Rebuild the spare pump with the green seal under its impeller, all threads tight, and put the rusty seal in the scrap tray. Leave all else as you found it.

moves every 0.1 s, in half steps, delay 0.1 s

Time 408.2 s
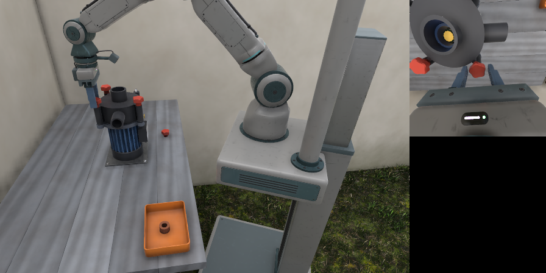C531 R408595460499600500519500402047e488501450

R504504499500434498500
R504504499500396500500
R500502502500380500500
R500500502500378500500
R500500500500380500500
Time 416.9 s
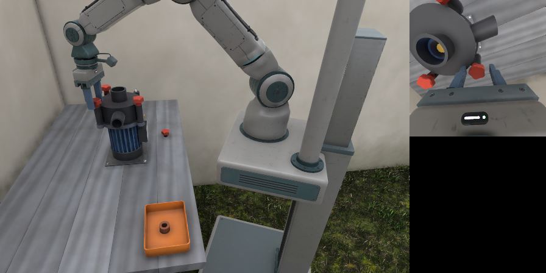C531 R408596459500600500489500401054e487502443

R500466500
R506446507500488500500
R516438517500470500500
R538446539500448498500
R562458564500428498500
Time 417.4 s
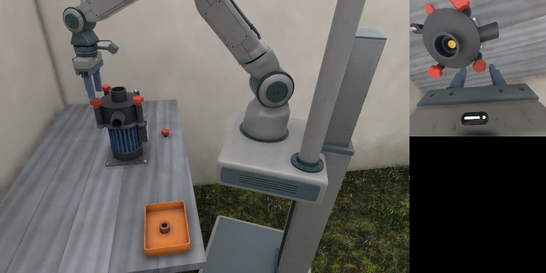C531 R412585463500600500508500400054e493497446

R584472588500414500500
R593484600500404500500
R597498601500400500500
R595514601500398498500
R592532598500398498500
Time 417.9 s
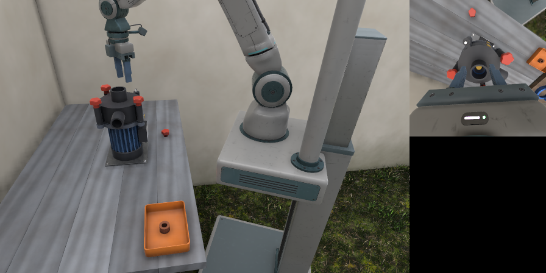C531 R434582487500600501578501437054e509487458

R587554593500398500500
R578578581498398500500
R567600569500398500500
R554616555500398498500
R541626544500398500500
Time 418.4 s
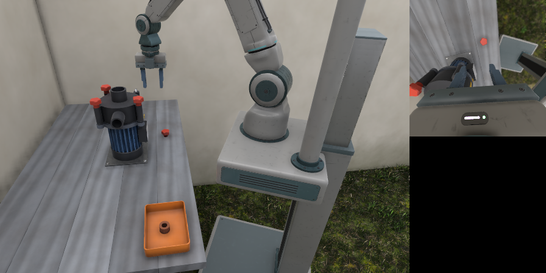C531 R453603506500600500598500520054e511489471

R530630532500400500500
R522634524500400500500
R515626513500406500500
R508612508500418502500
R505590503500434502500
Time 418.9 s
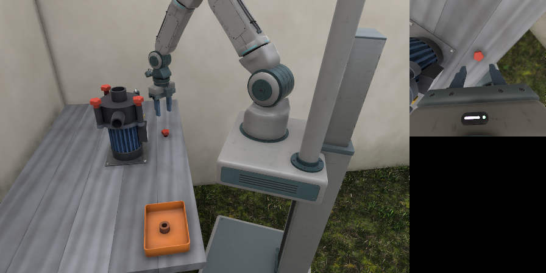C531 R458635512500600500552500586054e501503489

R502570502500448502500
R500546500500466500500
R500522500
R500504500
hold
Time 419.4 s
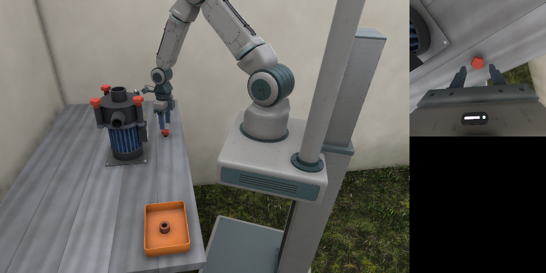C531 R458645512500600500528500596054e497510495

hold
hold
hold
R500516500
R498532500
R498544500
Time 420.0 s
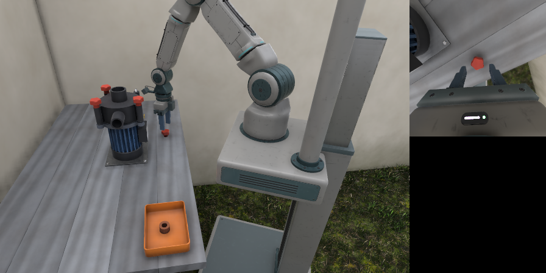C531 R458648512500600500528500596054e495512496

R498544500
R502538500
R500528500
R500514500
hold
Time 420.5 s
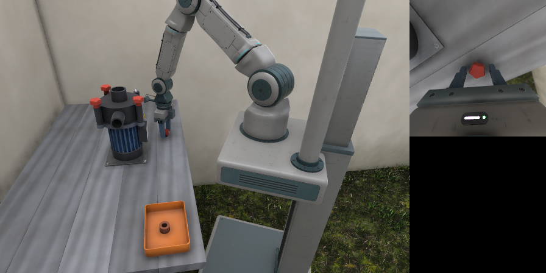C531 R458657512500600500528500596054e491518498

hold
hold
hold
R500500500500500500473
hold
hold
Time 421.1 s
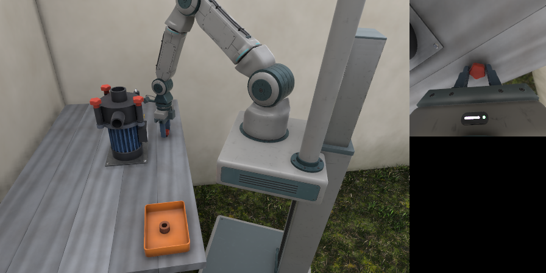C531 R458657512500600500528500596036e491518497

hold
R500486500500490502500
R500462500500474502500
R498436500500446500500
R498416498500412500500
R498406498500388500500
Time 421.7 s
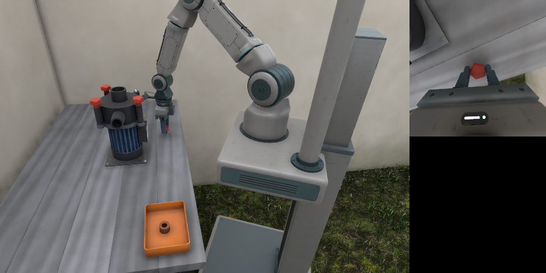C531 R458648512500600500502500600036e499510498

R498402498500380500500
R493402497500378500500
R491402496500378500500
R490402494500376500500
R488402492500376500500
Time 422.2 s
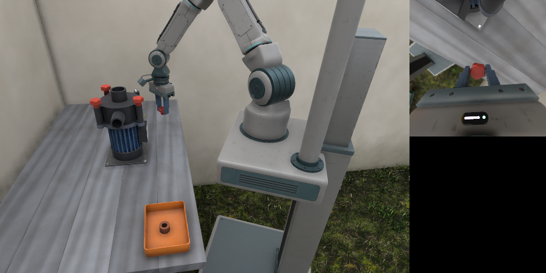C531 R457623511500600500415500552036e518500500

R483404489498376500500
R478406486498376500500e546490514
R471408482500376500500e535498517
R466412477500376500500
R456420469500378500500
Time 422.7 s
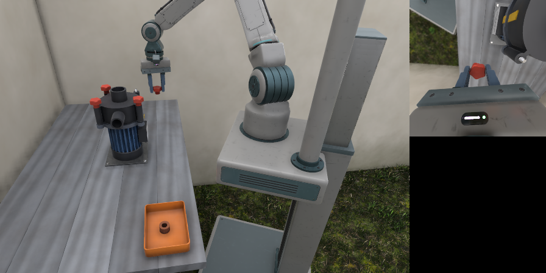C531 R451599508500600500414501449036e528498503

R444430463500378500500
R437450459498382500500
R437472459498394500500
R449498466500412500500e459558544
R468518477500432502500e469586569
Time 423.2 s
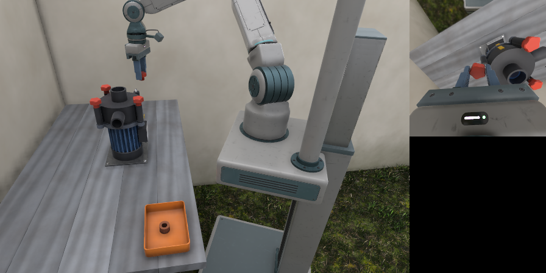C531 R437586498501600500496500400036e521506510

R485524489500456502500e484592573
R496516499498480502500e494558545
R500504498500494500500e497520515
hold
R500500500
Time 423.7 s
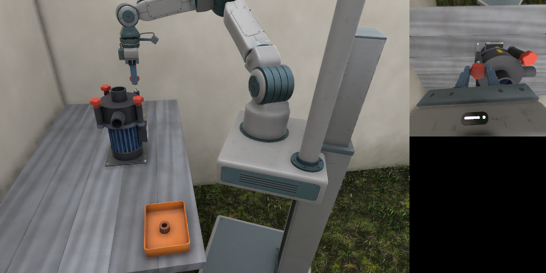C531 R434589496500600500523500403036e518519520

hold
hold
R500506500
R500516500
R500522498
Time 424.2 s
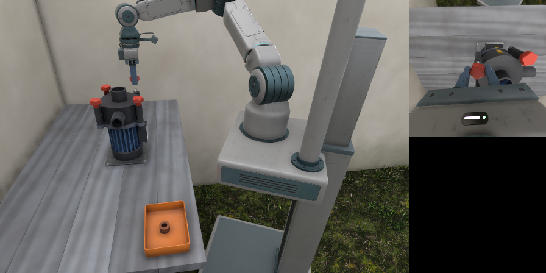C531 R434590496500600500523500403036e518519520

R500522498
R500522500
R500520500
R500512500
hold
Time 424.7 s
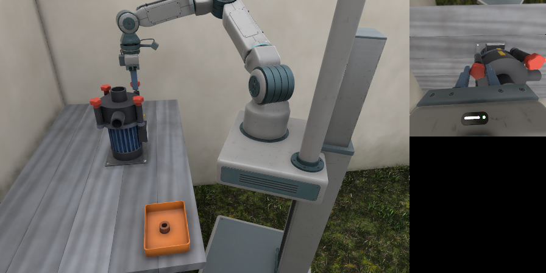C531 R434596496501600500523500403036e517521521

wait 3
R498502500
R498504500
R498506500
hold
hold
R498506500500548500500
R498506500500598500500
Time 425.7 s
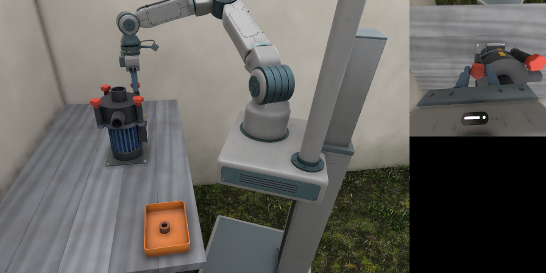C531 R435596496500600500513500401036e517520520

R498506498500626500500e499462469
R500506498498628500500
R500506498498628500500
R500506498500628500500
R500506498498628500500e493466463
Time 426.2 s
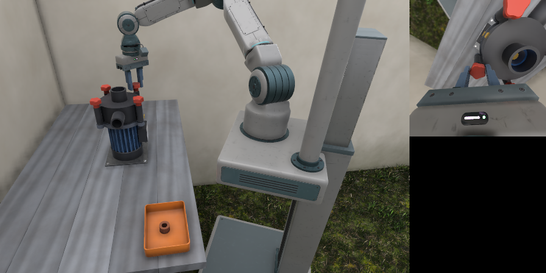C531 R435596496500600500418500442036e517509511

R500508498498628500500
R500508498498628500500
R498508498500630500500
R498508498500630498500e489476460
R498508498498628500500e490478463
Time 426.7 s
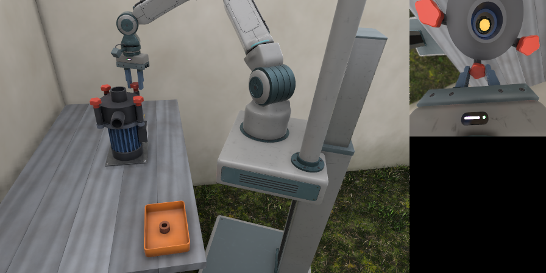C531 R435596496500600500412500547036e515501500

R498508498498628500500e489480461
R498508498500628498500e487480460
R498508498500628498500e485484460
R498508498498628500500e485484462
R498508498498630500500e486488464
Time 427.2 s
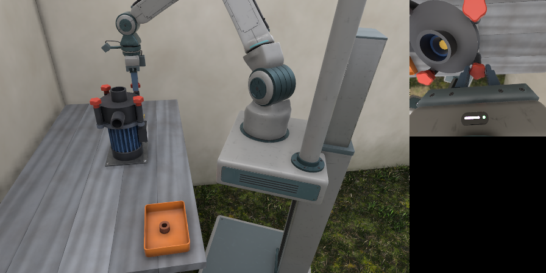C531 R435596496500600500502500600036e512496490

R498508498498630500500
R498510498498628500500
R498510498498628500500
R498510498498628500500
R498510498498628500500e488496474
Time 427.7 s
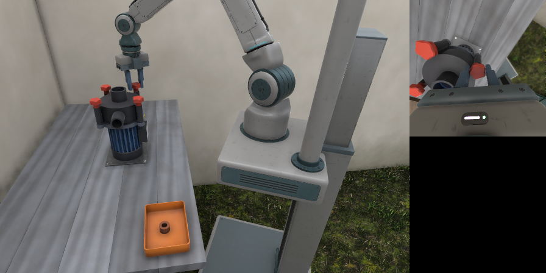C531 R435595496500600501590500544036e509493480

R498510500500628500500e488498476
R500510500500630500500
R500510500500630500500
R500510500500628500500
R500510500500628500500
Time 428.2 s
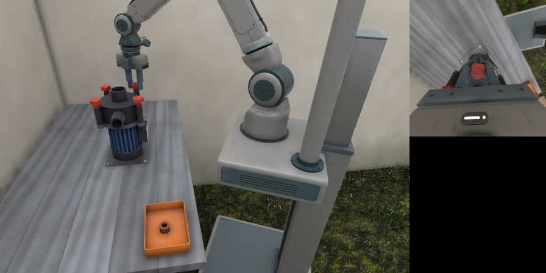C531 R434595496500600501580500440036e506492473

R500510500500628500500
R500510500500630500500e487502478
R500510500500622500500
R500510500500580500500
R500510500500534500500
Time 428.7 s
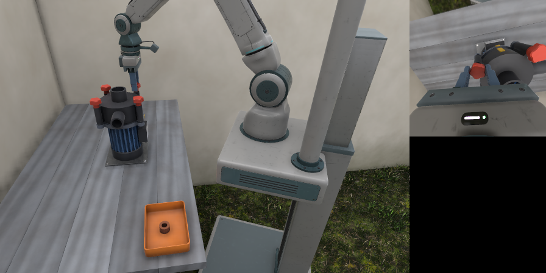C531 R434595496500600500494500400036e504492467

hold
hold
R498500500
hold
hold
hold
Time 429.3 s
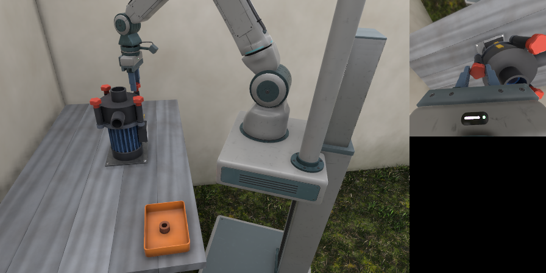C531 R434595496500600500491500400036e504492467

R500500500
hold
hold
hold
R500500500500500500511
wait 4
R500504500500470500500
R500508500500420500500
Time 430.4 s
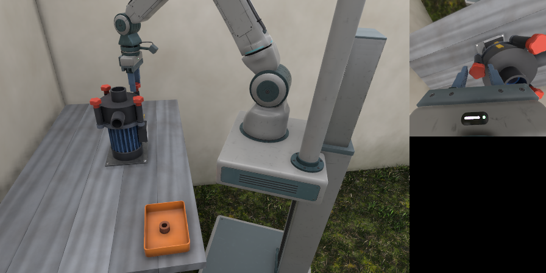C531 R434595496500600500492500400047e504492467

R500508500500384500500
R500502500500372500500
R500500500500370500500
R500498500498370500500e514504534
R500500500498370500500
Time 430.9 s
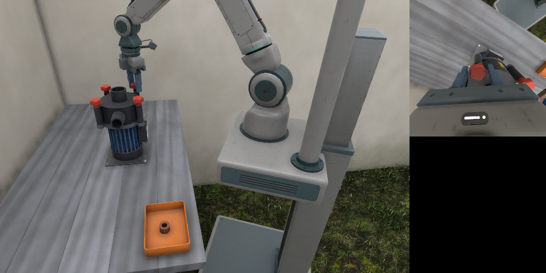C531 R434597496500600501580501440047e506492474

R500498502500372500500
R500498498500372500500
R500498498500370500500e512506536
R500500500500370500500
R502500502500370500500
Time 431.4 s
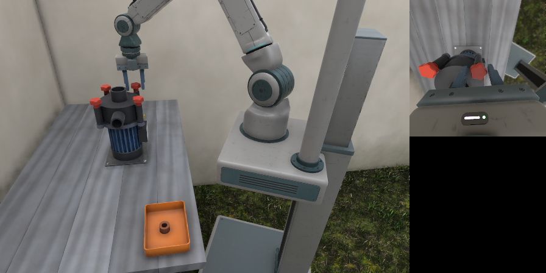C531 R434596496500600500589500546047e509494482

R500500500500372500500
R500498500498372500500
R500498500498370500500e514516542
R500498500500370500500
R500498500500370502500
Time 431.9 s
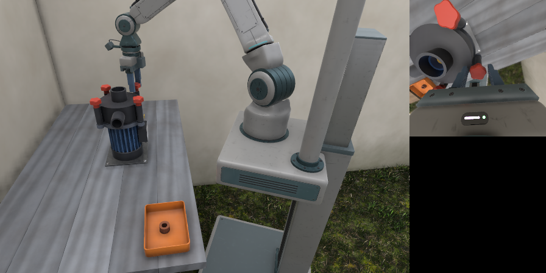C531 R434596496500600499497501600047e512497491

R500498498500370502500e512520542
R500500500500372500500
R500500502500372500500
R500500500500370500500
R500498498500370502500e510530545
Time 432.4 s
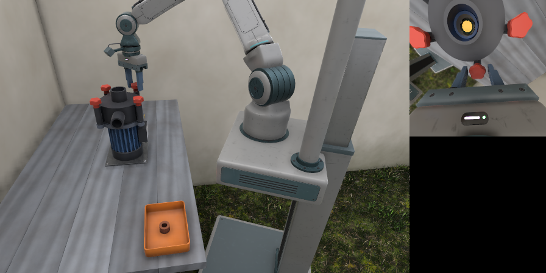C531 R434596496500600500408500540047e515502501

R500498500500372502500
R500498502500372500500
R500498500500370500500
R500500498500370502500e506540544
R500500500500370502500
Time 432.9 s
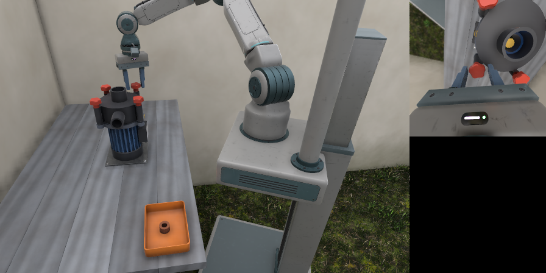C531 R434595496500600500424500435047e517511512

R500500502500372500500
R500500500500402500500e500534529
R500500500500450500480
hold
hold
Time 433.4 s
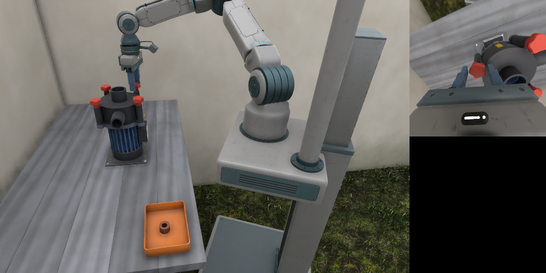C531 R434595496500600500493500400036e517518518

R500500500
hold
R500500500500532500500
R500500500500580500500
R500500500500616500500e497464468
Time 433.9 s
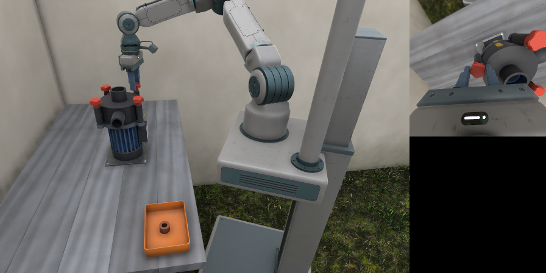C531 R434595496500600500469500405036e517515516

R500500498500628498500
R500500498500630498500
R500502498500630500500
R500502498500630498500e493466459
R500502498500628498500
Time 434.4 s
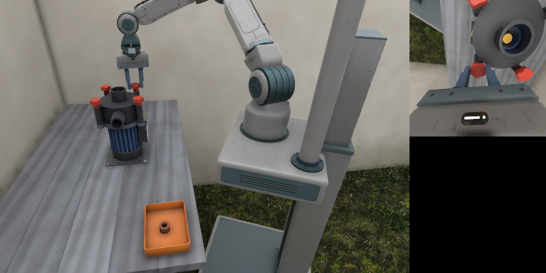C531 R435595496500600500401500487036e516505506

R500502498500628498500
R500502498500630498500e489474460
R498502498498630498500
R498502498498630498500
R498502498498630498500
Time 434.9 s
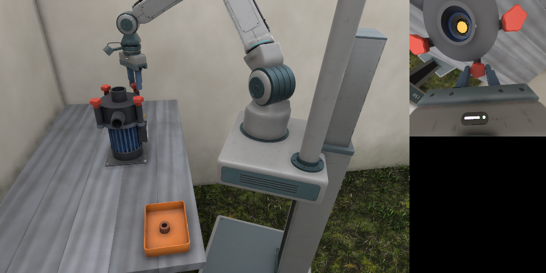C531 R435595496500600500445499584036e514498495

R498502498498630498500
R498504498498628498500e488488466
R496504499498628500500
R496504499498630500500
R496504499498630500500e487492470
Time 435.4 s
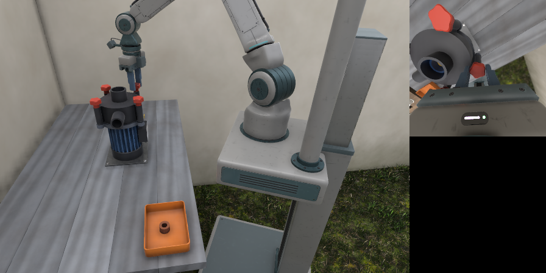C531 R435595496500600500552500586036e511494484

R496504501500630500500
R498504500500630500500
R498504500500630500500
R498504500500628500500e490498474
R498504502500628500500
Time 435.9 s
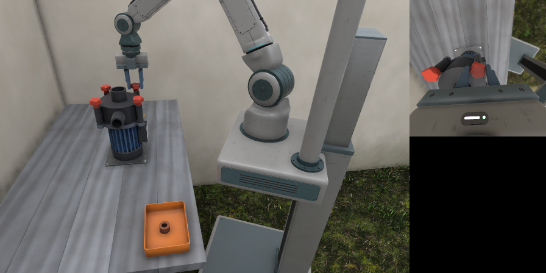C531 R434595496500600500600500490036e508492476

R498504502500630500500
R500504502500630500500
R500504502500630500500
R500504502500630500500
R500504502500630500500e487500478
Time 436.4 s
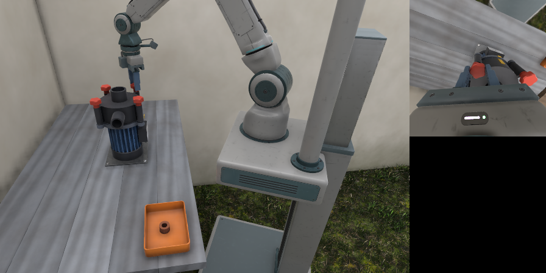C531 R434595496500600500534500406036e505492469

R502504500500598498500
R502504500500550498500
hold
hold
R502504500500498500511
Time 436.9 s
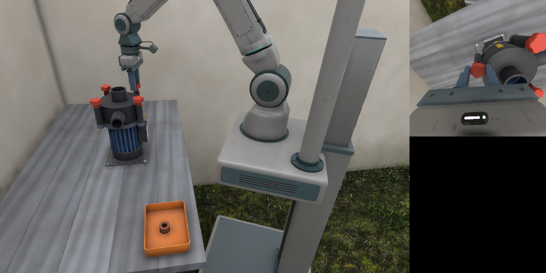C531 R434595496500600500490500401036e504492467

hold
hold
hold
hold
R500500500500468498500
R500500500500420500500
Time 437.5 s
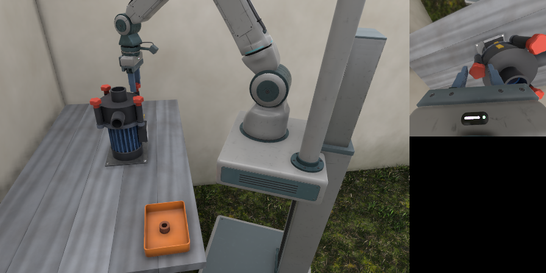C531 R434596496500600500491500400047e504492467

R500500500500384500500
R500500500500372500500
R500500500500370500500e512504534
R500500500498370500500
R500500502498372500500
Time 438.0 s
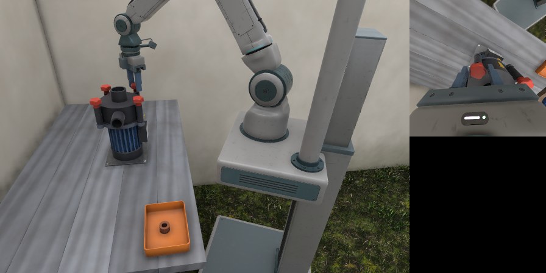C531 R434596496500600501580500440047e507492474

R500500500500372500500
R500500498500370500500
R500500500500370500500
R500500500498370500500e513508538
R500500500498372500500
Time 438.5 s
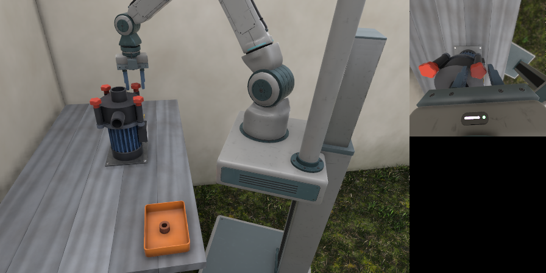C531 R434596496500600501589500546047e509493481

R500500500500372500500
R500498500500370502500
R500498498500370500500e513514540
R500500500500370500500
R500500502500372500500
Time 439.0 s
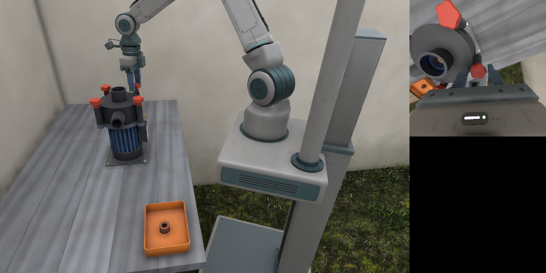C531 R434596496500600500497500600047e512497491

R500500500500370500500
R500500500500370500500e512524544
R500500500500370500500
R500500500500372500500
R500498500500372502500e511530547
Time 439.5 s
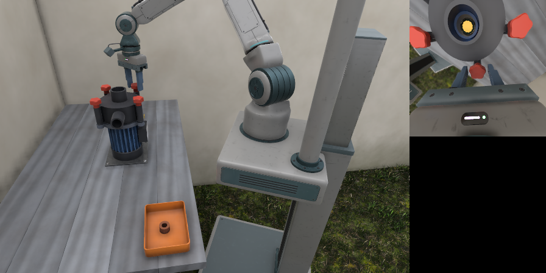C531 R434596496500600500408500540047e515502501

R500500500500372502500
R500500502500370500500
R500500500500370500500
R500500498500370500500e506542544
R500500500500372500500
